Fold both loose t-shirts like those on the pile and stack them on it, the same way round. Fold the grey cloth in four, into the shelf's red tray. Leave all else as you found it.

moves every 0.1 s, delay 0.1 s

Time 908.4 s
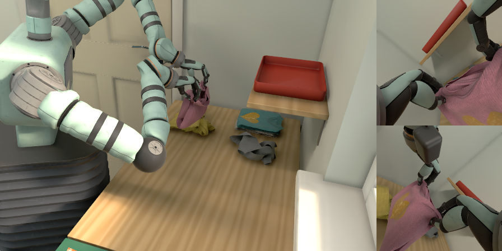C531 R506622498530594516584466543000t518536603i519550606m503546604e477622414 L516622529534594502406534494002t508467603i518453605m503452605e444542573

hold
hold
hold
hold
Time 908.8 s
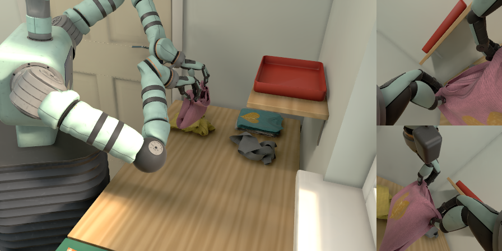C531 R506622498530594516584466543000t518536603i519550606m503546604e477622414 L516622529534594502406534494002t508467603i518453605m503452605e444542573

hold
hold
hold
hold
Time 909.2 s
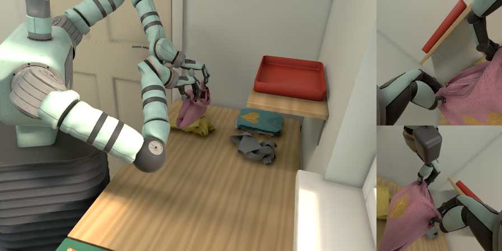C531 R506622498530594516584466543000t518536603i519550606m503546604e477622414 L516622529534594502406534494002t508467603i518453605m503452605e444542573

hold
hold
hold
hold
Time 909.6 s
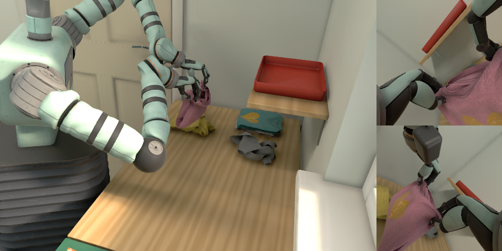C531 R506622498530594516584466543000t518536603i519550606m503546604e477622414 L516622529534594502406534494002t508467603i518453605m503452605e444542573

hold
hold
hold
hold
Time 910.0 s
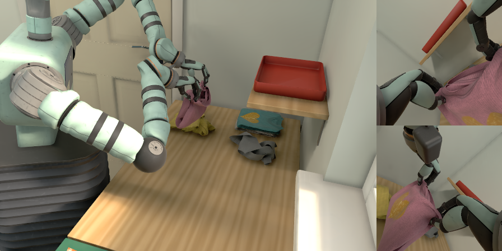C531 R506622498530594516584466543000t518536603i519550606m503546604e477622414 L516622529534594502406534494002t508467603i518453605m503452605e444542573

hold
hold
hold
hold
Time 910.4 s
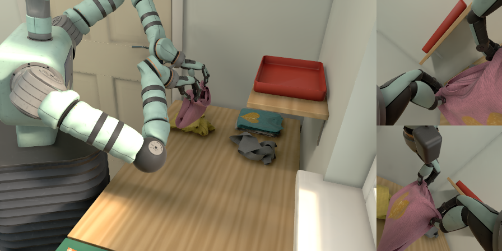C531 R506622498530594516584466543000t518536603i519550606m503546604e477622414 L516622529534594502406534494002t508467603i518453605m503452605e444542573

hold
R508498510 L508498510e500512510
R518498520500500499500 L518498520500500499500e498516517
R522499524 L522499525e499512511
R521499524501500499500 L521499525500500498500e500508506
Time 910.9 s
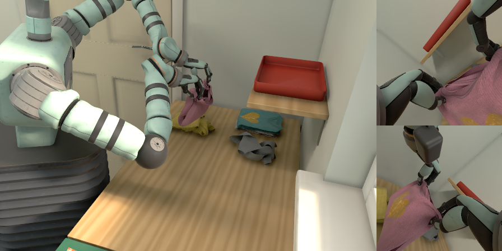C531 R510622502531594516584466543000t518536603i519550606m503546604e478620417 L520622533535594502406535494002t508467603i518453605m503452605e443545577

R521498522501500498500 L520498523
R520497522501499498500 L520497522
R520497522501499498500 L521498522501500499500
R521497522 L521498523501500498500
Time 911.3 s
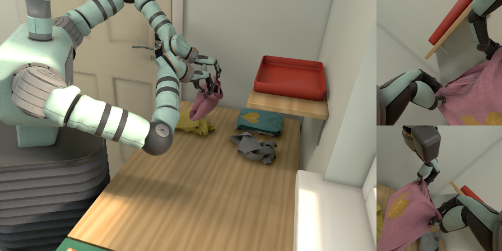C531 R520623513532593516583464543000t518536603i519550606m503546604e480616426 L530622544536593502407536494002t508467603i518453605m503452605e443548579

R520498521501500498500 L519499521500500498500
R519499519502499498500 L518499519500499498500
R518499517 L518499517
R518499517501499498500e501486517 L518499516500499498500e509508494
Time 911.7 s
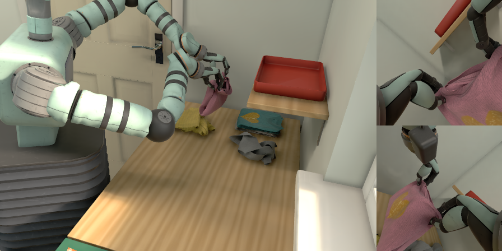C531 R530623523534593517582462543000t518536603i519550606m503546604e481611434 L539623554538593502408538494002t508467603i518453605m503452605e444552580

R518499517e500485518 L517499517
R518499517e499486521 L517500518
R518500518501499499500e498487522 L518500518501499498500
R517499517501499498500e497487522 L517499516
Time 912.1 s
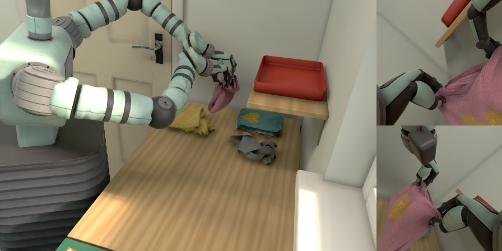C531 R538623531534592518581461543000t518536603i519550606m503546604e481605443 L548623563539592502408539493002t508467603i518453605m503452605e447555578

R510498509 L509498509
R502497502501500499500 L502497501
R498497498
hold
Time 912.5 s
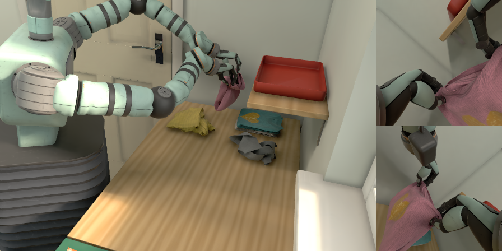C531 R543624536536592519581460543000t518536603i519550606m503546604e480601448 L553624567540591503409540493002t508467603i518453605m503452605e449557577

hold
hold
hold
R499498498
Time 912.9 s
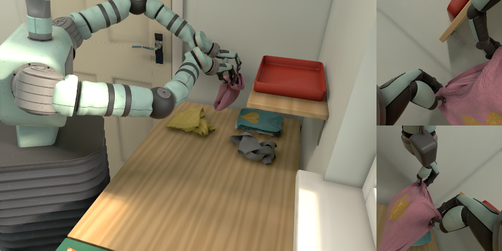C531 R543624536536591519580459543000t518536603i519550606m503546604e480602448 L553623567540591503409541493002t508467603i518453605m503452605e449557577

hold
hold
hold
hold
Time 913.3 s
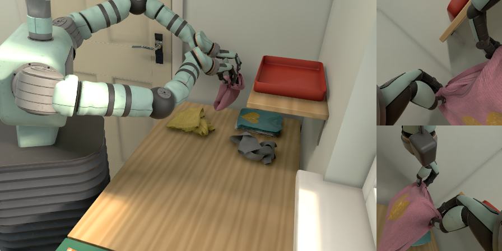C531 R543624536536591519580459543000t518536603i519550606m503546604e481602448 L553623567540591503409541493002t508467603i518453605m503452605e449557577

R499497498
hold
Re503504501 L498497499e502503499
R498497499e505507501 Le501503500
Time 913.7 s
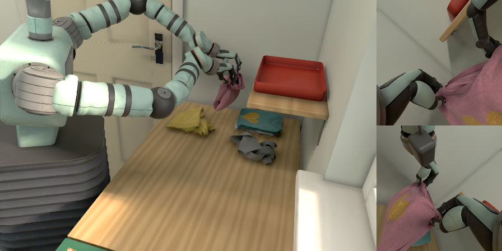C531 R543623536536591519580459543000t518536603i519550606m503546604e481602448 L553623567540591503409541493002t508467603i518453605m503452605e449557577

R499497499e506509501 L499498499e502503499
Re507510500 Le501502498
Re508512500 L498496499e501502498
Re509513501 Le501502498
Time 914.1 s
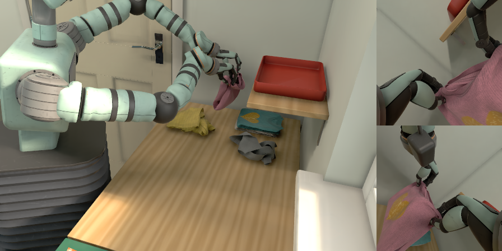C531 R543623536536591519581459543000t518536603i519550606m503546604e483606448 L553623567541591503409541493002t508467603i518453605m503452605e449558577

Re509514501 Le501503497
Re510515502 Le501504496
R498496499e510516503 Le501504495
Re510516503 Le501504494
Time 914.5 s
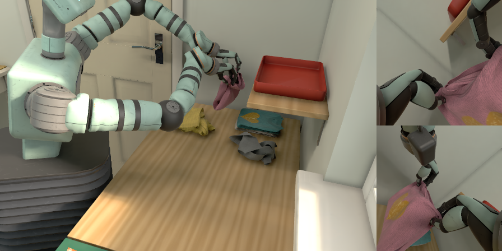C531 R543623536536591519581459543000t518536603i519550606m503546604e488612448 L553623567541591503409541493002t508467603i518453605m503452605e448559577

Re510515503 Le501504493
Re510515504 Le501505493
Re510515505 Le500508496
Re510515505 Le499512500
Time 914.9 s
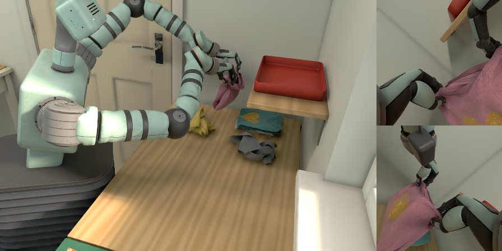C531 R543623536536591519580459543000t518536603i519550606m503546604e492620449 L553623567541591503409541493002t508467603i518453605m503452605e447561576

R499498499e510516506 Le499514502
Re510516506 L499499499e499515502
Re509513505 Le500514502
R498498498e507510504 Le501513501
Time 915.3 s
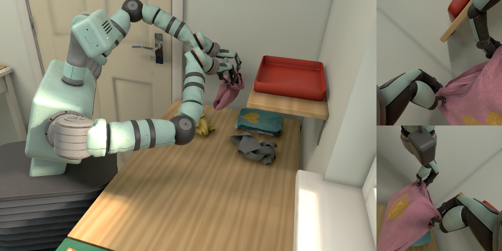C531 R543623536536591519581460543000t518536603i519550606m503546604e497627452 L553623567541591503409541493002t508467603i518453605m503452605e445566578

R498499498e505509504 L498498498e502511501
Re504508503 Le503510501
R499499499 L499500499
Re502503501 Le505506499
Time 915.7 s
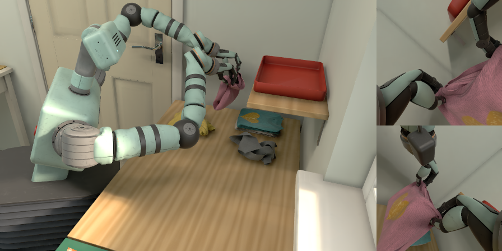C531 R543623536536591519580459543000t518536603i519550606m503546604e499631454 L553623567541591503409541493002t508467603i518453605m503452605e444570579

hold
hold
hold
hold
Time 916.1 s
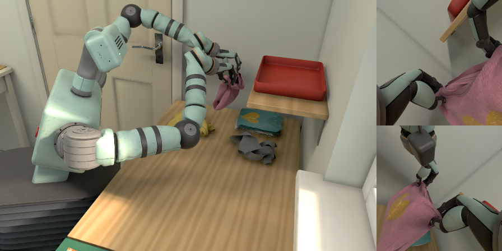C531 R543623536536591519580459543000t518536603i519550606m503546604e500631454 L553623567541591503409541493002t508467603i518453605m503452605e443571579

hold
hold
hold
hold
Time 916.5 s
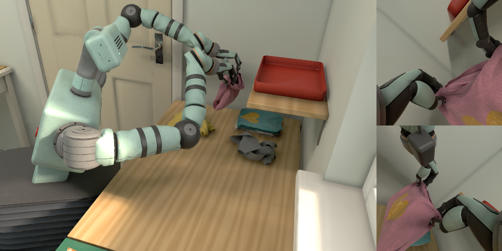C531 R543623536536591519580459543000t518536603i519550606m503546604e500631454 L553623567541591503409541493002t508467603i518453605m503452605e443571579

hold
hold
hold
hold
hold
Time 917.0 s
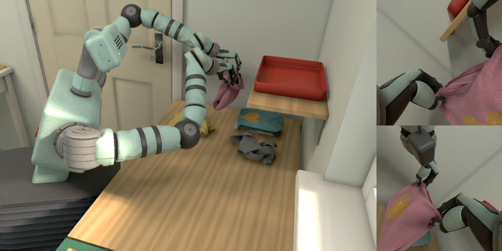C531 R543623536536591519580459543000t518536603i519550606m503546604e500631454 L553623567541591503409541493002t508467603i518453605m503452605e444571579

hold
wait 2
R506503501 L507503500e511510501
R514508504 L514507503500500499500e518517503
R517510505501500499500 L517510505e519520504
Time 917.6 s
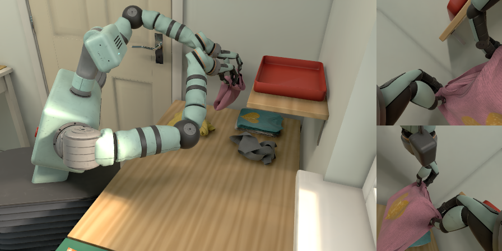C531 R545625537536591519580459543000t518536603i519550606m503546604e500631454 L555625568541591503409541493002t508467603i518453605m503452605e445572580

R517508505 L517509505500500499500e519520503
R516508504 L517508504e518520501
R515508504501499499500 L516507503500500498500e518521501
R515509500 L515509500e517521500
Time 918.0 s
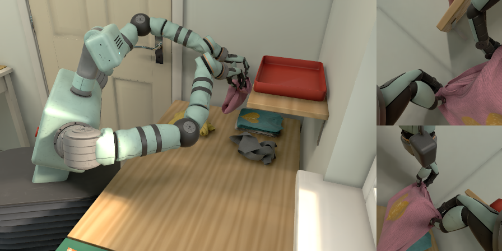C531 R553629540537591520580458543000t518536603i519550606m503546604e499631456 L563629570541591503409541493002t508467603i518453605m503452605e452580581

R514509497501499498500 L514510497500500498500e517521499
R513510495 L513510496500500498500e515521499
R513510495501499499500 L513510496500500498500e515520497
R513509496501499498500 L513509496500500498500e517519494
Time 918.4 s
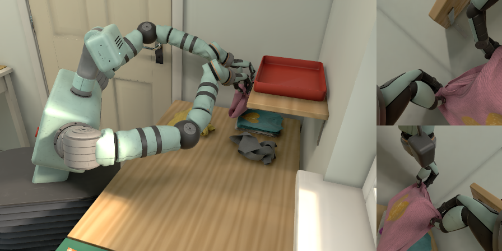C531 R560634539538590521579456544000t518536603i519550606m503546604e500632455 L570634570543590503410543493002t508467603i518453605m503452606e458588582

R512509495 L512509496500500498500e515515491
R510509495501500499500 L509509496
R508508495501500499500 L507509495500500498500
R506508496501500499500 L506508496
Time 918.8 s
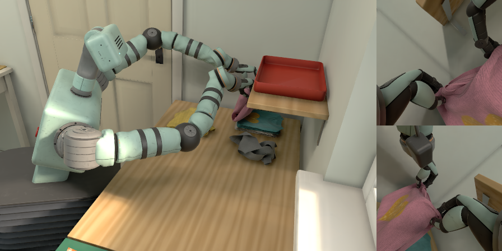C531 R566639538540589522578454544000t518536603i519550606m503546604e500634454 L576639569545589503411545493002t508467603i518453605m503452606e463594580

R506508496501500498500 L506508496501500498500
R508508495501500498500 L508508495501500498500
R510508494501500498500 L509508494500500498500
R510507494501500498500 L510508495500500497500
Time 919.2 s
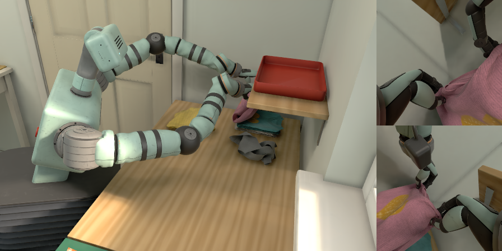C531 R570643537542588523577452543000t518536603i519550606m503546604e500636453 L580643567547588503412548493002t508467603i518453605m503452606e467598577

R510507495501500498500 L510507495500500497500
R510507495501500498500 L510507495500500497500
R509507495501500498500 L509507495
R505503496 L504504496501500498500
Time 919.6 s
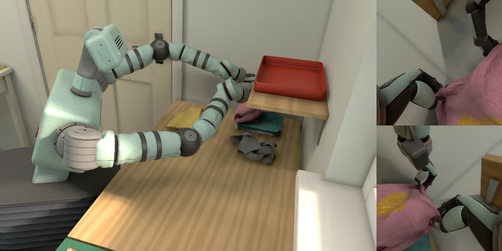C531 R576647535544586525575449542000t518536603i519550606m503546604e500637452 L586647566551586503414551493002t508467603i518453605m503452606e471604574

hold
hold
R498498499
hold
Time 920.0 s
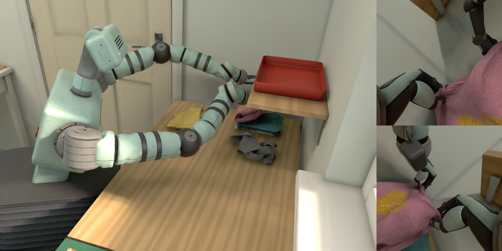C531 R577648535545586525575449542000t518536603i519550606m503546604e500637452 L587648565552586504415552494002t508467603i518453605m503452606e472606573

hold
hold
R498498498 L496498498
R497498498
hold
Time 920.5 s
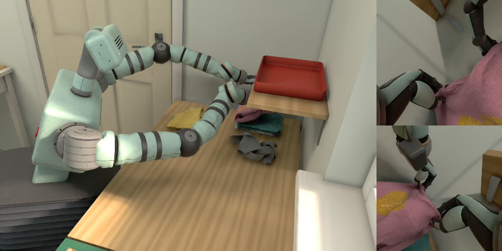C531 R577648535545586525575449542000t518536603i519550606m503546604e500637452 L587648565552586504415552494002t508467603i518453605m503452606e472606573

L497499498
hold
hold
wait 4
R498496498 L497497499
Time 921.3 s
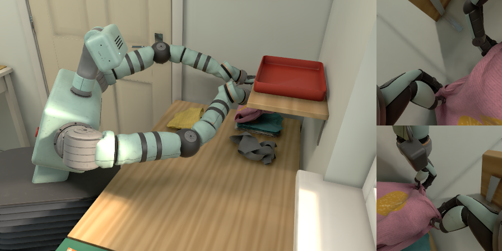C531 R577648535545586525575449542000t518536603i519550606m503546604e500637452 L587648565552586504415552494002t508467603i518453605m503452606e472606573

R498495498e503503500 L497496499e502502498
Re507509500 Le503504501
Re509514500 Le503508504
Re510515500 Le502508505
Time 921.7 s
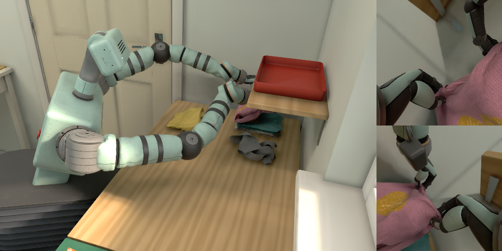C531 R576648534545586525575449542000t518536603i519550606m503546604e502640451 L586648565552586504415552494002t508467603i518453605m503452606e472606574

R498497499e510515500 L497497498e502509505
R498498499e508513501 L497498498e503509503
Re505509502 L497498498500500500500e503508501
L497498499
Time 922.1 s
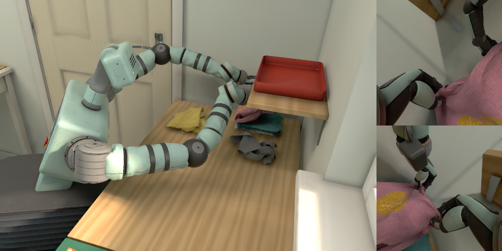C531 R577648534545586525575449542000t518536603i519550606m503546604e506646451 L587648565552586504415552494002t508467603i518453605m503452606e472609577

hold
hold
hold
hold
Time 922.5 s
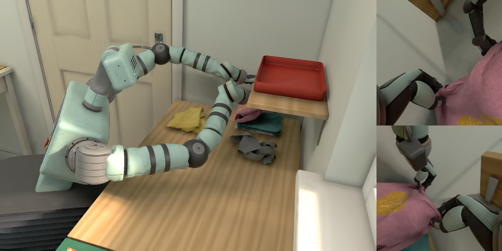C531 R576648534545586525575449542000t518536603i519550606m503546604e507647451 L586648565552586504415552494002t508467603i518453605m503452606e472609578

hold
R503504497501499499500 L502504497
R508508496 L507508496
R510511495 L509511495500499499500
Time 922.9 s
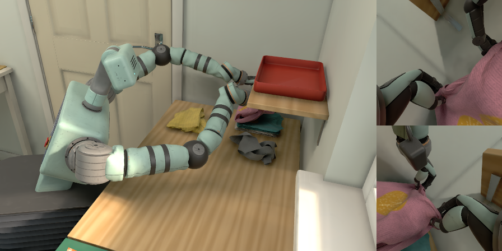C531 R578650534545585526574448542000t518536603i519550606m503546604e507648451 L588650565551586504415552494002t508467603i518453605m503452606e472610577

R509510495501500500500 L509511496
R509510495501500499500 L509510496500500499500
R509510495 L508510496
R507510496 L506510496500500499500
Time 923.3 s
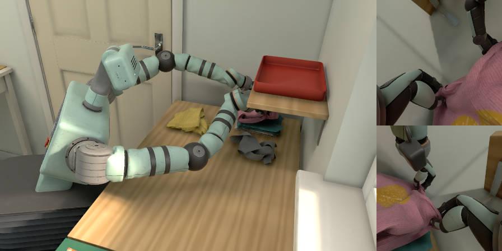C531 R583655533546585526574447542000t518536603i519550606m503546604e507649450 L593655563552585504415552493002t508467603i518453605m503452606e477615573

R506510497501501499500 L504510497
R505509497 L504509497500501499500
R505509496 L504510496500501498500
R505509496500501499500 L504510496
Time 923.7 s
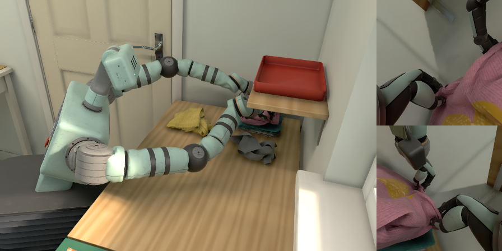C531 R587660532547584527574446541000t518536603i519550606m503546604e507651451 L597660562553585503416553494002t508467603i518453605m503452606e480620569

R505509496 L503510497501501499500
R502505497 L500505497
hold
hold
